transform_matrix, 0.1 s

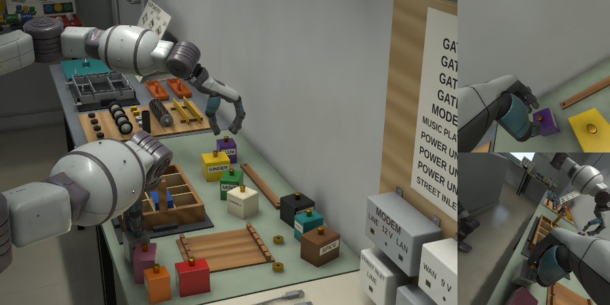R 586 -241 934, 0 0 -100, 7 100 0, 6, tips 22 44 154, 34 73 154, 9 69 155. L 954 212 957, 0 1 -100, -100 -5 0, 31, tips 21 -32 153, 34 -84 155, 9 -84 155. Base. Camera 364 -1605 1708, 29 87 -40, 95 -32 -2
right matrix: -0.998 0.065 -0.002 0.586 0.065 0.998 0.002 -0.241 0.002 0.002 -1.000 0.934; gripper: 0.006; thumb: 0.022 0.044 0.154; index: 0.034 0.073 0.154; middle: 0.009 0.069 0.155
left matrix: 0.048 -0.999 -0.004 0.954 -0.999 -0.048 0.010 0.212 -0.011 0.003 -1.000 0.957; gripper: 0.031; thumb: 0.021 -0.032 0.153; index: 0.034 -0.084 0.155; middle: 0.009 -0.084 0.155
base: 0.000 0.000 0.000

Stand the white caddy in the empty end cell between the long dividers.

right matrix: -0.997 0.074 -0.002 0.586 0.074 0.997 0.002 -0.239 0.002 0.002 -1.000 0.951; gripper: 0.000; thumb: 0.022 0.049 0.152; index: 0.033 0.072 0.154; middle: 0.009 0.066 0.153
left matrix: 0.048 -0.999 -0.004 0.954 -0.999 -0.048 0.010 0.213 -0.011 0.003 -1.000 0.956; gripper: 0.032; thumb: 0.022 -0.032 0.153
